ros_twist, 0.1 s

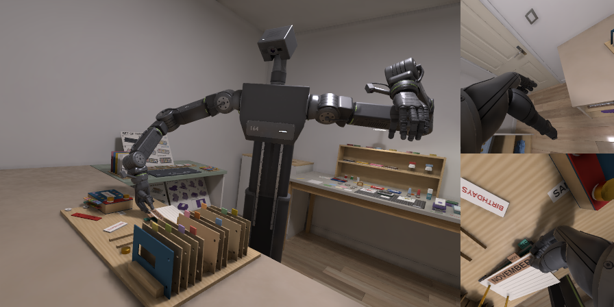R 328 -390 50, 20 86 -47, -23 -43 -87, 5, tips 12 30 104, 20 48 106, 6 49 106, -8 36 47, -18 35 43. L 396 360 419, 0 0 -100, -100 0 0, 81, tips 13 10 103, 18 -89 104, 3 -90 105, -11 -90 102, -24 -88 86. Base. Camera 1102 124 400, -96 -27 -12, -28 95 10

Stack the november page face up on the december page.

right_twist: {linear: {x: -0.004, y: -0.011, z: 0.010}, angular: {x: 0.00, y: 0.00, z: 0.00}}
right_gripper: {position: 0.010}
right_thumb: {thumb_x: -0.008, thumb_y: 0.015, thumb_z: 0.000}
right_index: {index_x: 0.000, index_y: -0.017, index_z: 0.000}
right_middle: {middle_x: 0.001, middle_y: -0.012, middle_z: 0.001}
right_ring: {ring_x: 0.000, ring_y: 0.000, ring_z: 0.000}
right_little: {little_x: 0.000, little_y: -0.022, little_z: 0.022}
left_twist: {linear: {x: 0.000, y: 0.000, z: 0.000}, angular: {x: 0.00, y: 0.00, z: 0.00}}
left_gripper: {position: 0.081}
left_thumb: {thumb_x: 0.000, thumb_y: 0.000, thumb_z: 0.000}
left_index: {index_x: 0.000, index_y: 0.000, index_z: 0.000}
left_middle: {middle_x: 0.000, middle_y: 0.000, middle_z: 0.000}
left_ring: {ring_x: 0.000, ring_y: 0.000, ring_z: 0.000}
left_little: {little_x: 0.000, little_y: 0.000, little_z: 0.000}
cmd_vel: {linear: {x: 0.000, y: 0.000}, angular: {z: 0.00}}
